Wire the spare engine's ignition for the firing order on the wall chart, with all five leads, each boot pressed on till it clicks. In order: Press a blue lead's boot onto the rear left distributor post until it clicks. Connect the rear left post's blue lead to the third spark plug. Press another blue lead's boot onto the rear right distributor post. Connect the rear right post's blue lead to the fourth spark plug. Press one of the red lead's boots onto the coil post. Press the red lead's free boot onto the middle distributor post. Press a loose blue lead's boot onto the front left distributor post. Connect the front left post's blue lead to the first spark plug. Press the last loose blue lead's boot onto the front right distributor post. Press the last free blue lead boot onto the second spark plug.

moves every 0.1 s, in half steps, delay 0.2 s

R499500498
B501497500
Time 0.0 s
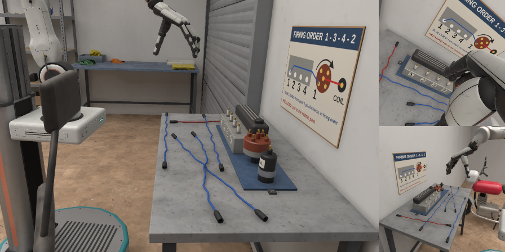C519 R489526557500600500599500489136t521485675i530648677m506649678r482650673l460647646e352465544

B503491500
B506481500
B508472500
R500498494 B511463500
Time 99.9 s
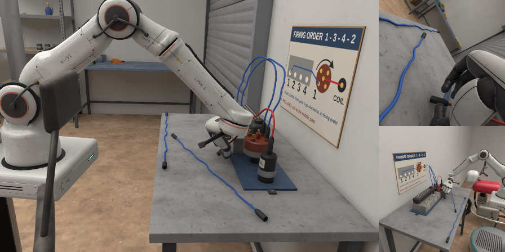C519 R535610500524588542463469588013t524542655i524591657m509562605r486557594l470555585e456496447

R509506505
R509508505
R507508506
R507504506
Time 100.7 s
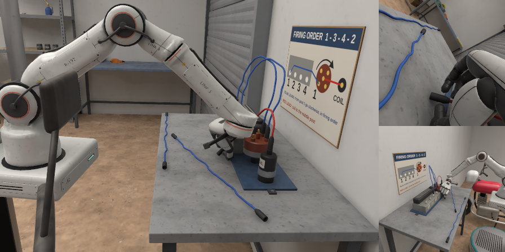C519 R538613503523588541463469587013t524542655i524591657m509562605r486557594l470555585e459500448

Rt501507500i501494500
hold
R500498500i501494500
Ri501494500
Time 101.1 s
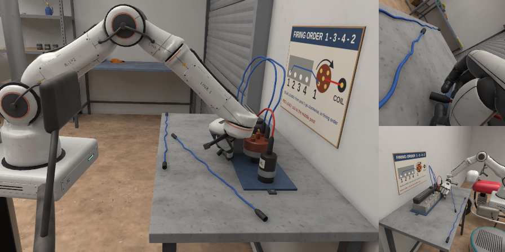C519 R538613503523588541463469587008t524546655i525588657m509561605r486557594l470555585e459501448

Ri500494500
Rt500502499i500499499
Rt500505497i501494496m500500498r500500498l500500499
Rt501512493i503487492m500500496r500500496l501500496
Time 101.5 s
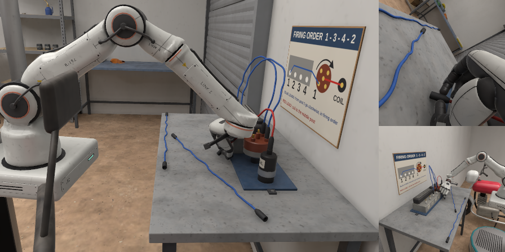C519 R538613504523588541463469587003t525548655i525582658m509561605r486557594l470555585e459501448

Rt502519491i504480489m500500495r500500496
Rm500500495r500500496l501501496
Rm500500495r500500496l501501496
Rm500500496r500501496
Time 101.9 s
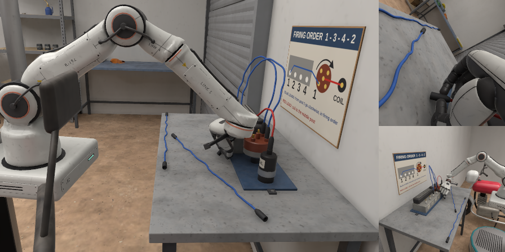C519 R538613503523588541463469587000t524550653i526580656m509562601r486557590l470555581e459501448

Rm500500496r500501496l500501497
R497500499m500500496r500501496l500501497
Rm500500496r499501496l500501497
Rm500501496r499501497l500501497
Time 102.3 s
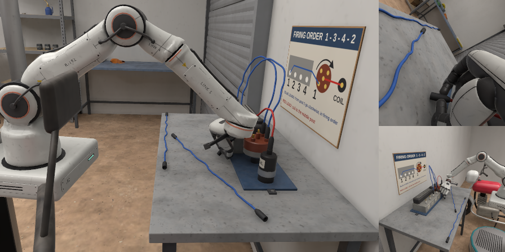C519 R538613503523588541463469587000t524550654i526580656m509562595r486557584l470557576e459501448

hold
Rm500502498r500502498l500501498
hold
hold
Rr499502499l500501500
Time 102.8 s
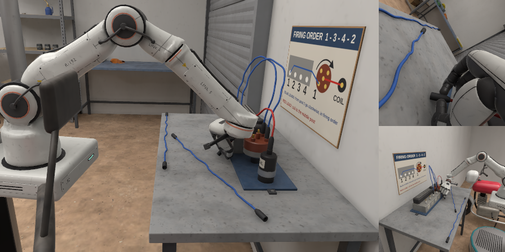C519 R538614503523588541463469587000t524550654i526580656m509564589r486560580l469559572e459501448

R499492498
R499476498499502498500
R501454497500504494500
R502432495497510488500
R506416489496516480500
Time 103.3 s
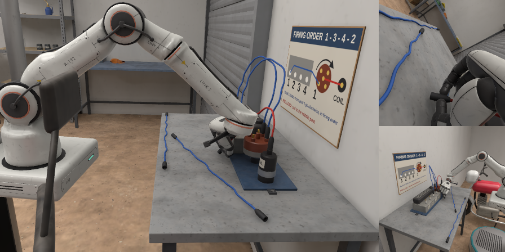C519 R538610503524588541464469588000t524550654i526580656m509564589r485561579l468560572e458499448

R513404484494522474500
R520402479493526471500
R525406477493526466500
R533414474492528464500
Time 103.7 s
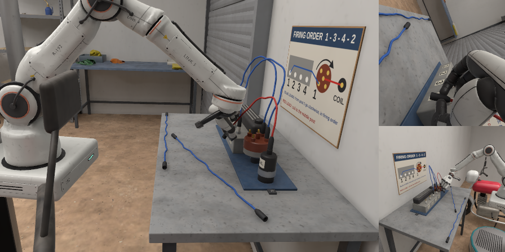C519 R542592501543584533472477593000t524550654i526580656m509564589r485561579l468560572e445486448

R540422471492530464500
R544434470492530464500
R551450467493528466500
R553472470492526469500
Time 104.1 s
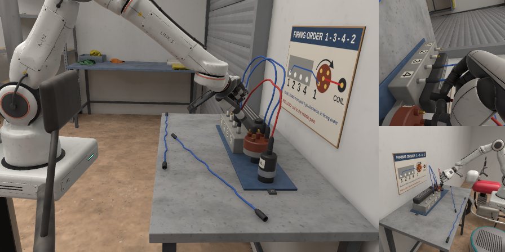C519 R552573494569570517488488599000t524550654i526580656m509564589r485561579l468560572e429474448

R549500478494520474500
R540516486495514483500
R529520491497508488500
R517514495500504494500
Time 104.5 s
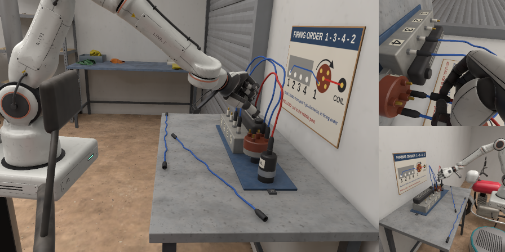C519 R564569488583556501504493600000t524550654i526580656m509564589r485561579l468560572e426473449

hold
hold
hold
hold
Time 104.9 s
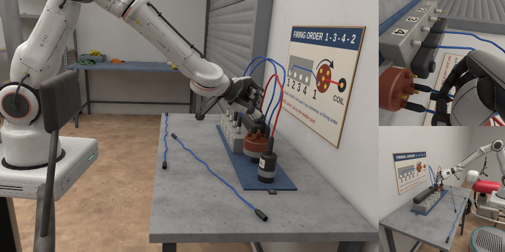C519 R568571487585553498506494600000t524550654i526580656m509564589r485561579l468560572e429475450

hold
R499506498501500502500
R501514497501500504500
R501518497
R499516498501500502500
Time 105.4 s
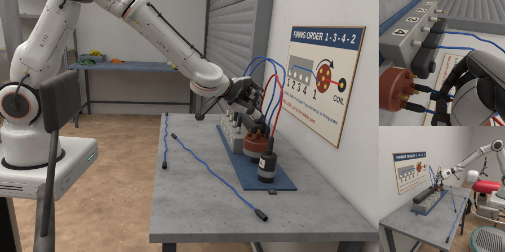C519 R568572487585553498506494600000t524550654i526580656m509564589r485561579l468560572e430475450

R497514499
R497514499
R497514499
R499512498
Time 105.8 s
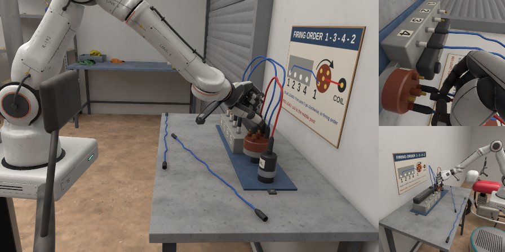C519 R568576487584555498506494600000t524550654i526580656m509564589r485561579l468560572e432476450

R499512498
R497512499
R497510499
R497510497501500502500
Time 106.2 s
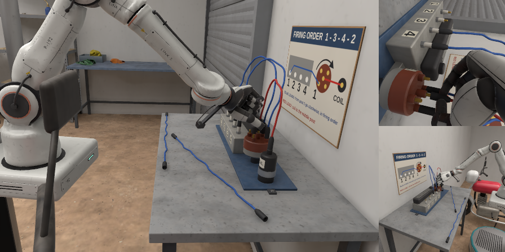C519 R568579487584554498506493600000t524551653i526580656m509564589r485561579l468560572e434477450

R499512496
R499512496502500499500
R499514496
R499516496503500501500
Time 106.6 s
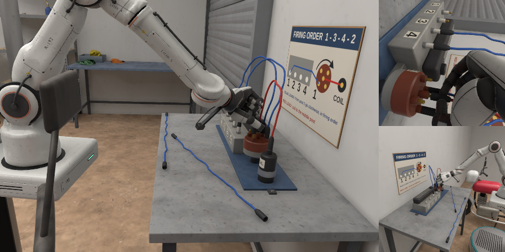C519 R568580487584555499506493600000t523551653i526580656m509564589r485561579l468560572e435478450

R499518496
R498520494503500501500
R499520496
R499518496
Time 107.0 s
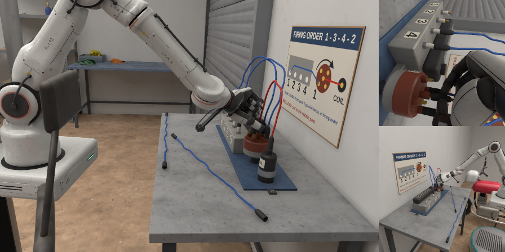C519 R568581487584555500506491599000t522551653i526580656m509564589r485561579l468560572e436478450

R499520496
R499522496
hold
hold
hold
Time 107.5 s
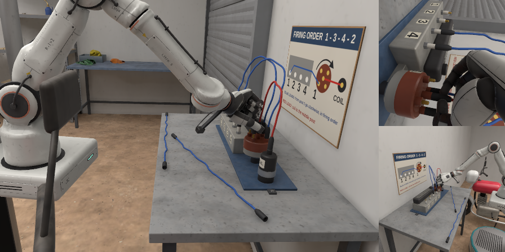C519 R568582487584555500506490599000t522551653i526581655m509564589r485561579l468560572e437479450

R499510498t503509497i502490496
R499500498t501500500i500499500
R499498498t500499500i500501500
Rt500499500
Rt500498500i500501500
R499498498t500497500i500502500
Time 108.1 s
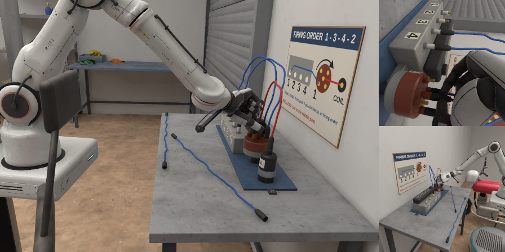C519 R568582487583555500506491599003t522549653i526582656m509564589r485561579l468560572e436479450

Rt501495501i499506500m500498506r500498505l501498504
Rt502496501i499507500m500499508l500499505
R497496499502500499500t502499501i499504501m500500508r500497509l501498505
Rm499500508r500499506l502496505
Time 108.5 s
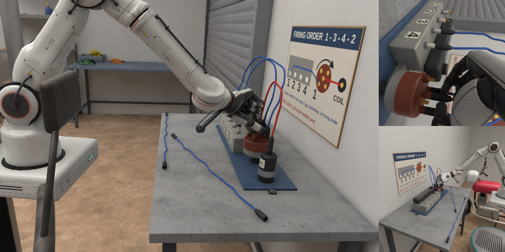C519 R568582487583555500506491599009t522545654i525587656m509563593r485560582l469558575e436479450

R497498499t501500500i500499500m499499507r500501505l501497505
R496498500t501497500i500501500m500500503r500500503l501499505
R485494500498500501500t500497500i500502499m500500503r500500503l501500503
R470486499496496501500i500502500l501500502
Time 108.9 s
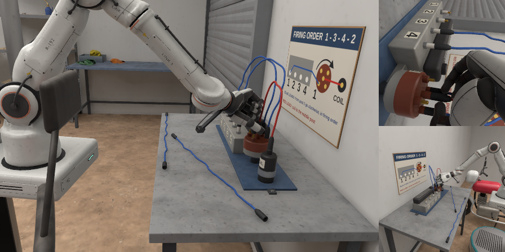C519 R568582487584555500506490599010t524544654i525590657m509562603r486559590l469555581e436479450

R454482497490488508500r500499502
R444484494484482515500
R442486491480478519500
R442490491477476522500
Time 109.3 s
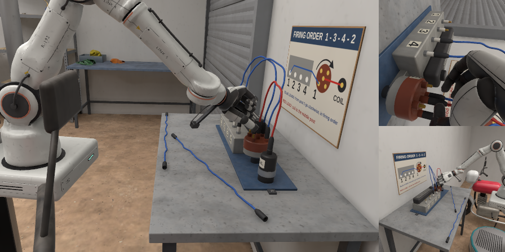C519 R561580487581558502500495600014t524541654i525592657m509562605r486557593l470555584e431476449

R442492489475474525500
R437496489473472528500
R435500487469470530500
R435502489469470530500
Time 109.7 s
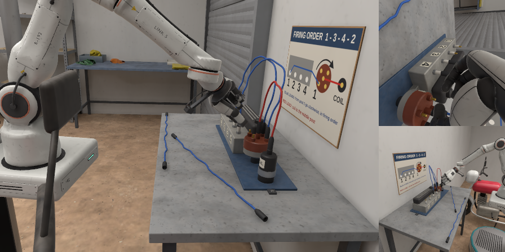C519 R547579486571571506480511597014t524541654i525592657m509562605r486557594l470555584e424472448

R435506489468468532500
R437510489468468532500
R440512490467470530500
R439514492469470530500
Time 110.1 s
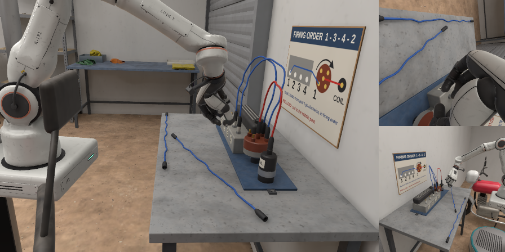C519 R532581484553585503454526585014t524541654i525592657m509562605r486557594l470555584e423471450

R439518492469468530500
R441520491469468530500
R441522491467468530500
R441526493467468530500
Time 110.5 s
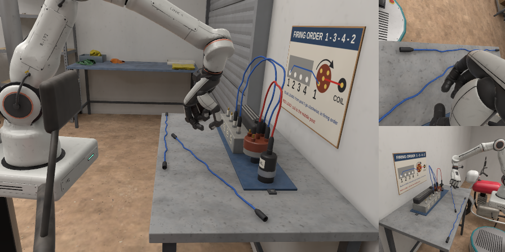C519 R518584481535593493430531564014t524541654i525592657m509562605r486557594l470555584e427473453

R439532494467468530500
R439534494469470530500
R441538493468470528500
R443542493468468528500
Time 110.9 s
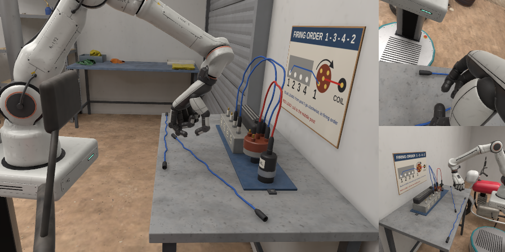C519 R505591479518595476411526537014t524541654i525592657m509562605r486557594l470555584e433478460

R443550493468468528500
R447552496472472526500
R454552497475476523500
R462548498480480519500
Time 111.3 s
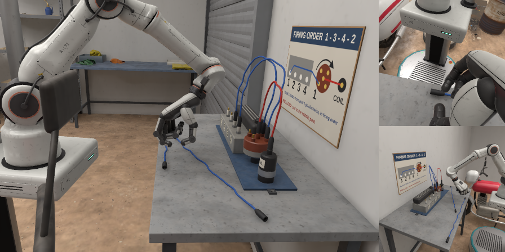C519 R492600477507590458401512509014t524541654i525592657m509562605r486557594l470555584e439484469

R473540496486486512500
R483532496
R490520497
R495506498
